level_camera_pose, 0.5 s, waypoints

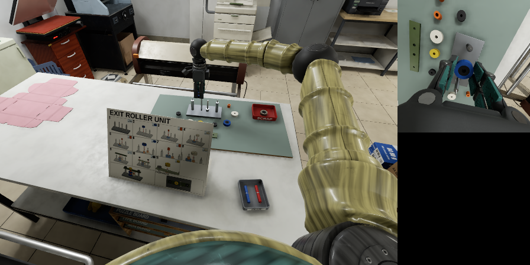R 3 581 863, 0 100 0, 14 0 99, 36. Base. Head -24 46. Camera 726, 0 72 70, 100 0 0
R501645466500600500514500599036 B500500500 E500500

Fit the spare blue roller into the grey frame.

R504648466500600500514500599027
